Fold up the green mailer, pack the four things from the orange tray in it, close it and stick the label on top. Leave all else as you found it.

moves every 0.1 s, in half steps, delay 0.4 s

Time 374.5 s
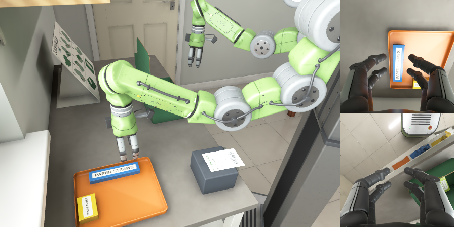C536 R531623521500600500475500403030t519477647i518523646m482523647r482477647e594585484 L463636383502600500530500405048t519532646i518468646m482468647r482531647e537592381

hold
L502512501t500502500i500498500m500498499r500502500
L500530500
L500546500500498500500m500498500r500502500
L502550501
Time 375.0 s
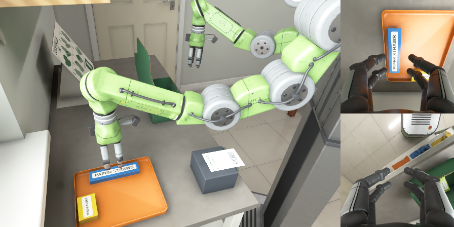C536 R531623521500600500475500403030t519477647i518523646m482523647r482477647e594585484 L455637378501600500530500404048t519532646i518468646m482468647r482531647e530590379

L502542501
L502530501
L504524501
L504522501
L502516501
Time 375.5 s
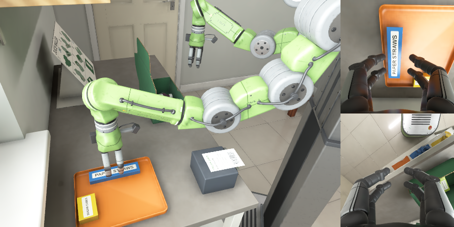C536 R531623521500600500475500403030t519477647i518523646m482523647r482477647e594585484 L454646378501600500530500405051t519533646i518467646m482466647r482533646e531593380

L501512498
hold
L502500499
hold
hold
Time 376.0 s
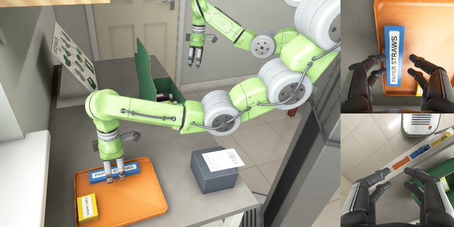C536 R531623521500600500475500403030t519477647i518523646m482523647r482477647e594585484 L455653379501600500530500405051t519533646i518467646m482466647r482533646e531595380

L504500495
L505500491
L506500487
L506500487
L506500487
L505498489
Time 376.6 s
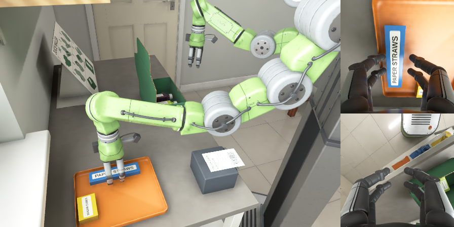C536 R531623521500600500475500403030t519477647i518523646m482523647r482477647e594585484 L455654378500600500530500405051t519533646i518467646m482467647r482533646e532595379

L506498493
hold
L501498504
L497498510
L499504510
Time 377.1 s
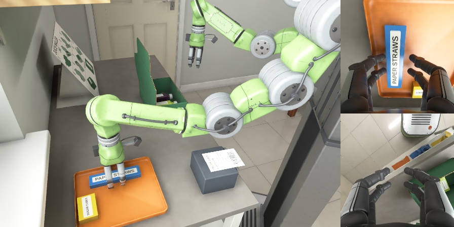C536 R531623521500600500475500403030t519477647i518523646m482523647r482477647e594585484 L455654375500600500530500405051t519533646i518467646m482466647r482533646e533595378

L500508506
L501508504
L501506502
hold
L502500499
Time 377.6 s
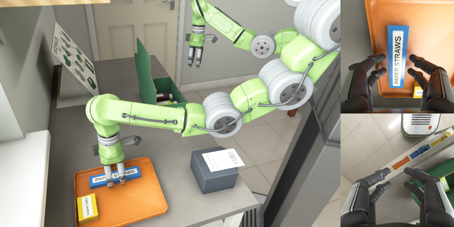C536 R531623521500600500475500403030t519477647i518523646m482523647r482477647e594585484 L455654376500600500530500405051t519533646i518467646m482466647r482533646e532595379

hold
hold
Lt500498500i500502500m500503500r500497500
Lt500496500i500504500m500505500r500495500
Lt500496500
L502500499t500496500i500505500m500505500r500495500
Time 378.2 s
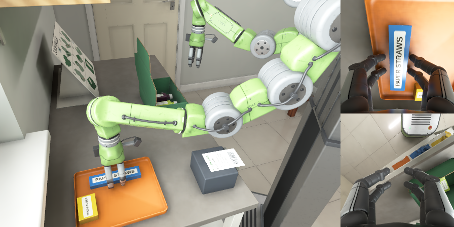C536 R531623521500600500475500403030t519477647i518523646m482523647r482477647e594585484 L455656377500600500530500405051t519533646i518467646m482466647r482533646e532596379

Lt500496500i500504500m500505500r500495500
Lt500496500i500504500m500505500r500495500
Lt500496500i500504500m500505500r500495500
Lt500496500i500499500m500501500r500499500
Li500506499m500506499r500494499
Lt500493498i500512497m500513497r500488497
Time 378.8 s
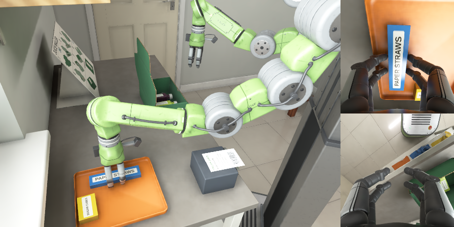C536 R531623521500600500475500403030t519477647i518523646m482523647r482477647e594585484 L455656377500600500530500405041t519528646i518472646m482471647r482527647e532596379

Lt500490496i500519494m500519494r500482494
Li500517495
Lt500490497m500516495
Lr500484495
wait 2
L502498499
L502488499
L502476499
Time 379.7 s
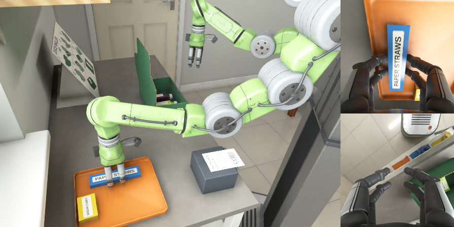C536 R531623521500600500475500403030t519477647i518523646m482523647r482477647e594585484 L455656376500600500530500405035t519525646i518474646m482474646r482524646e532596379

L500456500
L502438501
L502420501
L502412501
L502422501
L502444501
L502470499
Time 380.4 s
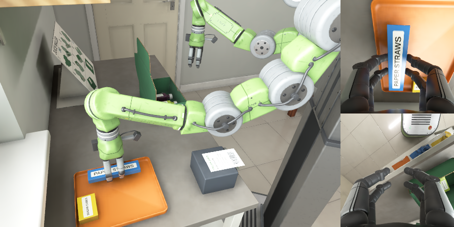C536 R531623521500600500475500403030t519477647i518523646m482523647r482477647e594584484 L455648376500600500530500405035t519525646i518474646m482474646r482524646e532594379

hold
hold
L502498501
L505498504500502500500
L523498513500510500500
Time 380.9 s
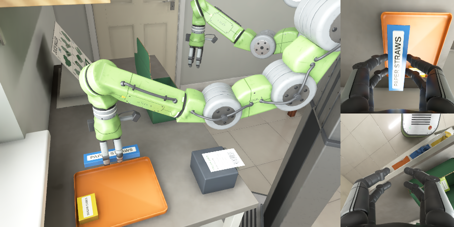C536 R531623521500600500475500403030t519477647i518523646m482523647r482477647e594584484 L455631376500600500530500405035t519525646i518474646m482474646r482524646e530588379

L546498528500522500500
L574498546500538500500
L595496561500550500500
L607498569501556498500
L609498569501558498500
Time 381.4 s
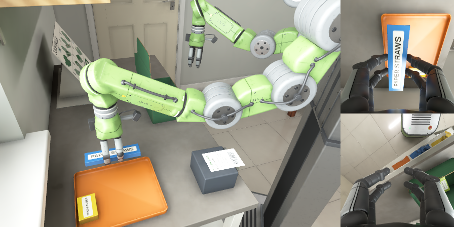C536 R531623521500600500475500403030t519477647i518523646m482523647r482477647e594584484 L457631377500600500527500404035t519525646i518474646m482474646r482524646e531588379

L607500569501556498500
L603500569499556498500
L592500579499556498500
L580500590501558496500
L568500603501558496500
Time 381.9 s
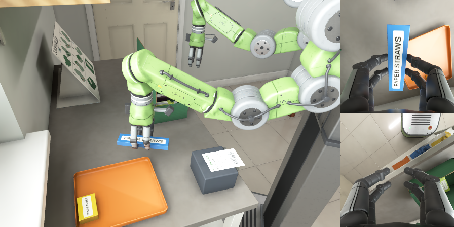C536 R531623521501600500475500403030t519477647i518523646m482523647r482477647e594584484 L480631393499600500485500401035t519525646i518474646m482474646r482524646e553593384

L558500610501556498500
L546500615501554498500
L529500615502550499500
L500500615502538499500
L472500613502526499500
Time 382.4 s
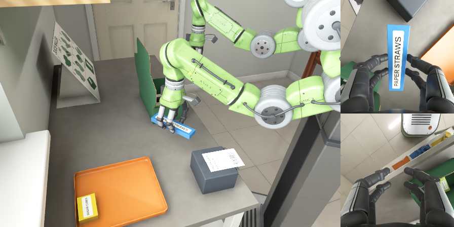C536 R531623521500600500475500403030t519477647i518523646m482523647r482477647e594584484 L503630415500600499438499421035t519525646i518474646m482474646r482524646e569593386

L453498611502520499500
L445498611504518501500
L442496612504518501500
L445496611504516501500
L450502602503514503500
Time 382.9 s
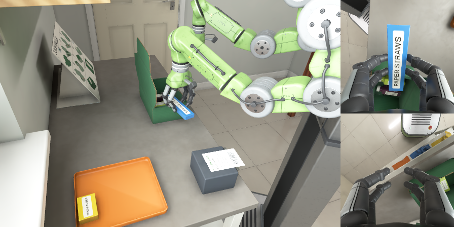C536 R531623521500600500475500403030t519477647i518523646m482523647r482477647e594585484 L506631444500600498413499450035t519525646i518474646m482474646r482524646e561591397

L458514588503514503500
L472538554
L486558525503504503500
L497562503
L501548498
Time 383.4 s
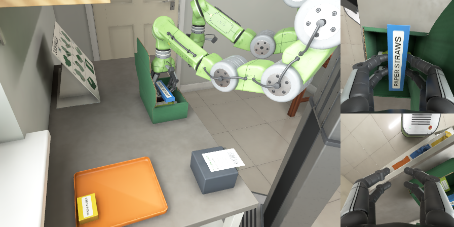C536 R531623521500600500475500403030t519477647i518523646m482523647r482477647e594585484 L491632473501600498407501464035t519525646i518474646m482474646r482524646e544583420

L501532498504500501500
L501520498
L501510498
hold
hold
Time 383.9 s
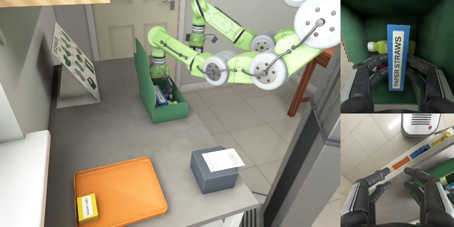C536 R531623521500600500475500403030t519477647i518523646m482523647r482477647e594585484 L488645481500600498405500468035t519525646i518474646m482474646r482524646e540584425

hold
hold
hold
L499498496
Le499478498
L499498496e498480499
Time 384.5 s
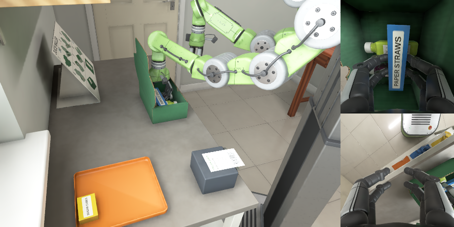C536 R531623521500600500475500403030t519477647i518523646m482523647r482477647e594585484 L487647481500600499405500469035t519525646i518474646m482474646r482524646e540585425

Le498486499
L501498496
hold
Lt500493498i500511498m500511498r500488497
Lt500498499i500503499m500503499r500497499
Lt500501500i500499500m500499500r500501500
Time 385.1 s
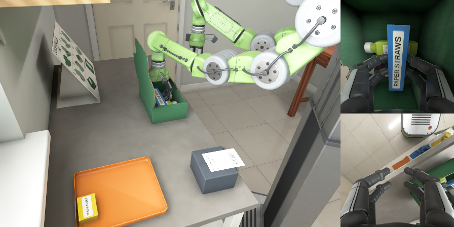C536 R531623521501600500475500403030t519477647i518523646m482523647r482477647e594584484 L487647481500600499405500468035t519525646i518474646m482474646r482524646e540582425

Lt500502500i500499500m500499500r500501500
Lt500502500i500499500m500499500r500502500
Lt500502500i500498500m500498500r500502500
Lt500507500i500494500m500494500r500508500
Lt500509500i500493500m500492500
Lt500509500i500495500m500494500
Lt500507500m500498500
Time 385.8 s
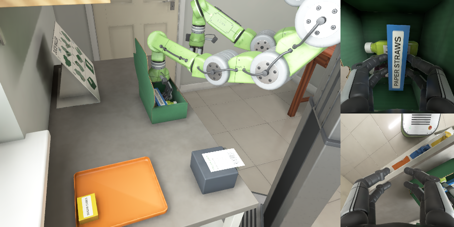C536 R531623521500600500475500403030t519477647i518523646m482523647r482477647e594584484 L487647481500600499405500468039t519527646i518472646m482472647r482526647e540583425

L501496496
L501488496
L501474496
L501450496t500500501
L505430489500498500500t500499500
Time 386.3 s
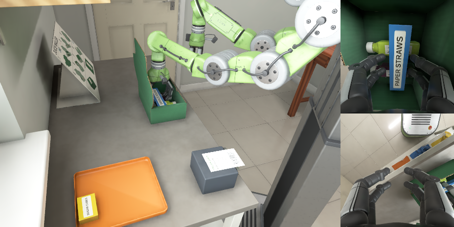C536 R531623521500600500475500403030t519477647i518523646m482523647r482477647e594584484 L487647481500600499405500468054t519536646i518466646m482465647r482534647e540583425

L519434462500496500500t500497500
L537452431500492500500t500497500
L551474404498490499500
L559490390499488498500
L561498382499486498500
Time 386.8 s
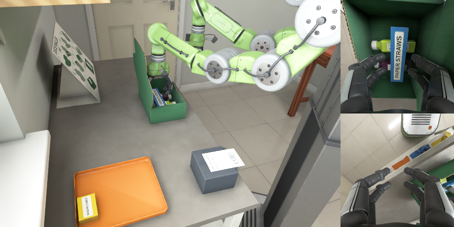C536 R531623521500600500475500403030t519477647i518523646m482523647r482477647e594584484 L487638480500600500405500468056t519538647i518466646m482465647r482534647e541581424

L561498382497486497500
L557498383497484497500
L547500382497482497500
L520500381497474497500
L489500380497464497500
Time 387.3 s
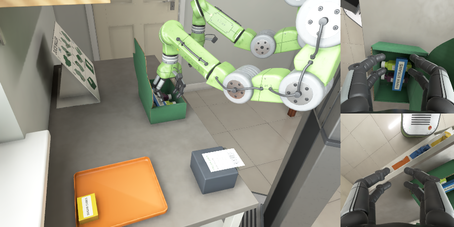C536 R531623521500600500475500403030t519477647i518523646m482523647r482477647e594584484 L500631456499600501409499459053t519535647i518466646m482465647r482534647e555589405

L466502382499458498500
L451502382498456499500
L442504383496454499500
L434504389496452499500
L424506397498452499500
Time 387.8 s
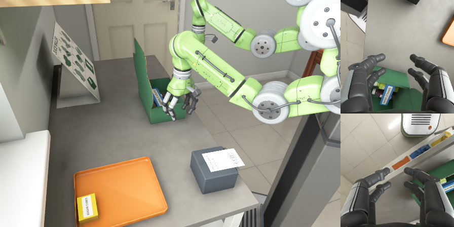C536 R531623521500600500475500403030t519477647i518523646m482523647r482477647e594584484 L507630426500600501419500441053t519535647i518466646m482465647r482534647e570591387

L416508403498452501500
L411510405498454501500
L408510407498454501500
L409510405499452502500
L411508405499452502500
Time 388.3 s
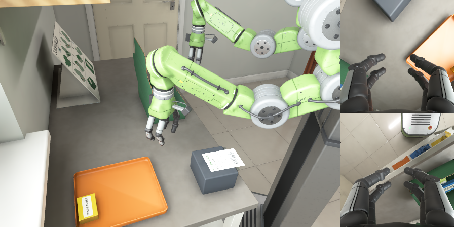C536 R531623521500600500475500403030t519477647i518523646m482523647r482477647e594584484 L491631397501600501450501413053t519535647i518466646m482465647r482534647e563591384

L411508405497454503500
L410508407497454503500
L410508407499452504500
L414506410499454504500
L431504428499464504500
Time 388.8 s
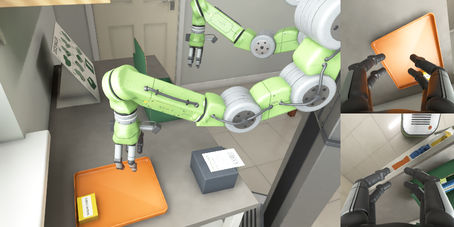C536 R531623521500600500475500403030t519477647i518523646m482523647r482477647e594584484 L467634373502600501490501400053t519535647i518466646m482465647r482534647e541590377

L452502449499474504500
L478500475499486504500
L495496494
hold
hold
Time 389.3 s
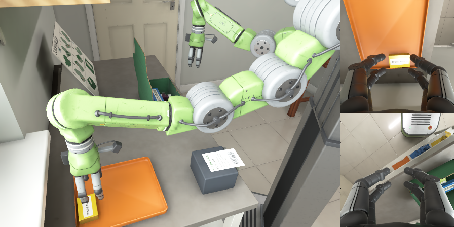C536 R530623521500600500475500403030t519477647i518523646m482523647r482477647e594584484 L445637350502600500529500404053t519535647i518466646m482465647r482534647e519580367

L502500501
Li500499500m500499500r500501500
Lt500506500i500493500m500494500r500507500
L502502501t500511500i500488500m500488500r500512500
L502508501t500516500i500483500m500484500r500517500
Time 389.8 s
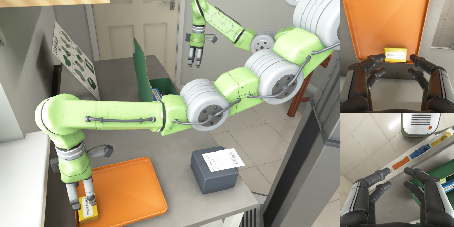C536 R531623521500600500475500403030t519477647i518523646m482523647r482477647e594584484 L442637347500600500534500406053t519535647i518466646m482465647r482534647e517578365

L502512501t500513500m500487500
L502514501
L502514501
L502514501
L502514501m500499500
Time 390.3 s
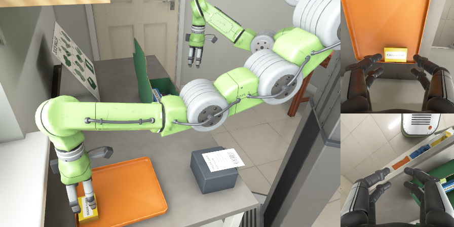C536 R531623521500600500475500403030t519477647i518523646m482523647r482477647e594584484 L441638347500600500534500406074t519545647i518456647m482456647r482544647e516578365

L501514498
L502514499
L502512501
L502514501
L502520501
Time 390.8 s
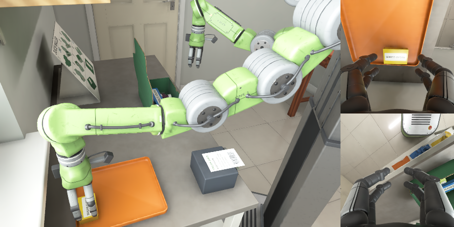C536 R531623521500600500475500403030t519477647i518523646m482523647r482477647e594584484 L441642347500600500534500406089t519553647i518448646m482448647r482552647e516579365

L502526501
L502530501
L502532501
L504530501
L502520501
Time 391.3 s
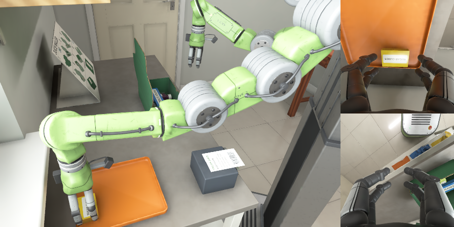C536 R531623521500600500475500403030t519477647i518523646m482523647r482477647e594584484 L441647347500600500534500406089t519553647i518448646m482448647r482552647e516579364

L504512501
hold
hold
Lt500496500i500504500m500503500r500497500
Lt500494500i500506500m500505500r500495500
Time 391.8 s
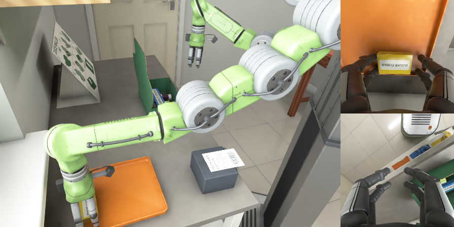C536 R531623521500600500475500403030t519477647i518523646m482523647r482477647e594584484 L441655347500600500534500406089t519553647i518448646m482448647r482552647e515579364

L501498502t500495500r500495500
Li500506500m500505500r500495500
Lt500499500i500506500m500505500r500495500
Lt500499500m500505500r500495500
Lt500498500i500505500m500505500r500495500
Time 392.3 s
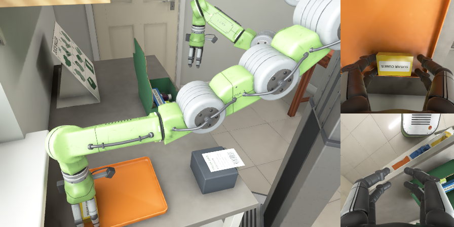C536 R531623521500600500475500403030t519477647i518523646m482523647r482477647e594584484 L441656347500600500534500406084t519550647i518450646m482449647r482550646e515579364

Lt500497500i500505500m500505500r500495500
Lt500497500i500500501m500505500r500499500
Lt500501500i500501500m500501500r500499500
Lt500496500i500509500m500508500r500491500
Lt500491499i500516498m500515499r500484499
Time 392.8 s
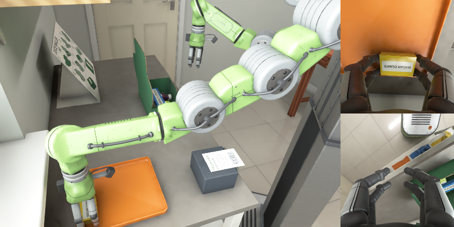C536 R531623521500600500475500403030t519477647i518523646m482523647r482477647e594584484 L440656347500600500534500406074t519546647i518457646m482455646r482544646e515579364

Lt500487499i500519498m500519498r500480498
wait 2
L503498503
hold
L501498504
L501496502
L503488503
L504472501
L502452501
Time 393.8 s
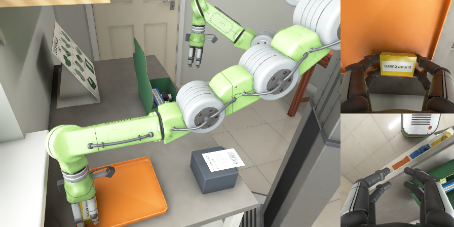C536 R531623521500600500475500403030t519477647i518523646m482523647r482477647e594584484 L440656347500600500534500406070t519545647i518459646m482457647r482543647e515579364

L502436501
L504418501
L504410501
L504424501
L502446501
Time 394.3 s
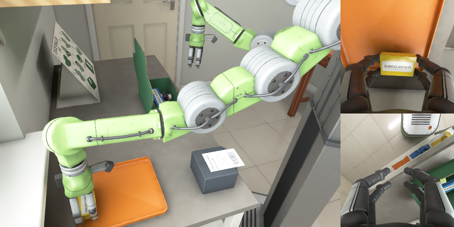C536 R531623521501600500475500403030t519477647i518523646m482523647r482477647e594584484 L440649347500600500534500406070t519545647i518459647m482457647r482543647e515579365

L502470501
hold
hold
hold
hold
